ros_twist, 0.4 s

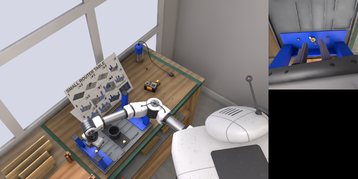R 434 562 89, 0 0 -100, -64 -77 0, 30. Base. Camera -227 383 1392, 62 -6 -78, -14 -99 -4

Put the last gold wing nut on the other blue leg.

twist: {linear: {x: 0.084, y: -0.096, z: 0.116}, angular: {x: 0.00, y: 0.00, z: 0.00}}
gripper: {position: 0.030}
cmd_vel: {linear: {x: 0.000, y: 0.000}, angular: {z: 0.000}}
